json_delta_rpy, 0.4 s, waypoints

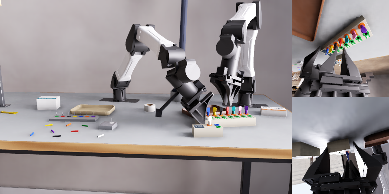R 392 103 21, -24 63 -73, -95 -33 3, 71. L 340 205 77, 22 -15 -96, 56 83 0, 16. Camera 1327 127 306, -95 -22 -21, -22 98 -1

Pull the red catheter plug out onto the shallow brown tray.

{"right": {"position": {"x": 1.7, "y": 1.5, "z": -6.6}, "rotation": {"roll": 6.9, "pitch": 1.9, "yaw": -0.1}}, "left": {"position": {"x": -1.2, "y": 0.4, "z": 0.5}, "rotation": {"roll": 0.1, "pitch": 0.3, "yaw": 0.1}}}
